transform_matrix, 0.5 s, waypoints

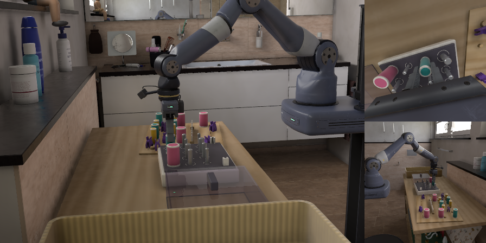R 613 188 890, 0 0 -100, 0 -100 0, 29. Base. Camera 703 1532 1256, -9 -97 -23, -99 10 -3
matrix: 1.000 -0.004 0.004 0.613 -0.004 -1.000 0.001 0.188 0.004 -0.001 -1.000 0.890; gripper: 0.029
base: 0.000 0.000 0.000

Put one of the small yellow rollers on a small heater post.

matrix: 1.000 -0.004 0.005 0.613 -0.004 -1.000 0.002 0.189 0.005 -0.002 -1.000 0.890; gripper: 0.044
